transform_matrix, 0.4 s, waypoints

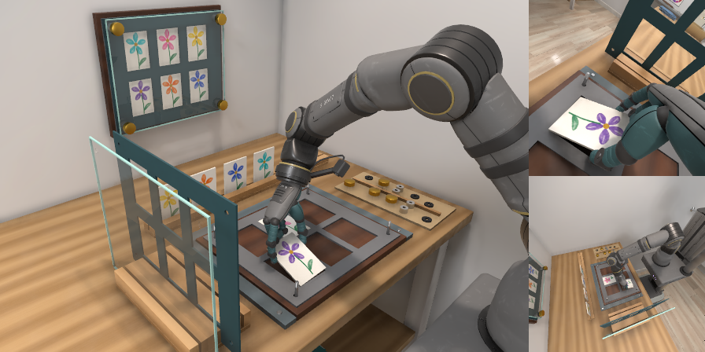R 432 108 47, -24 -7 -97, 2 100 -8, 40, tips 13 4 105, 13 76 105, 5 37 53. Base. Camera 7 580 511, 64 -62 -45, -68 -73 2
matrix: -0.969 0.020 -0.245 0.432 0.039 0.997 -0.070 0.108 0.243 -0.078 -0.967 0.047; gripper: 0.040; thumb: 0.013 0.004 0.105; index: 0.013 0.076 0.105; middle: 0.005 0.037 0.053
base: 0.000 0.000 0.000

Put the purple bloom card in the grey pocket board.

matrix: -0.968 0.020 -0.249 0.430 0.038 0.997 -0.068 0.109 0.247 -0.075 -0.966 0.045; gripper: 0.025; thumb: 0.013 0.016 0.104; index: 0.013 0.065 0.105
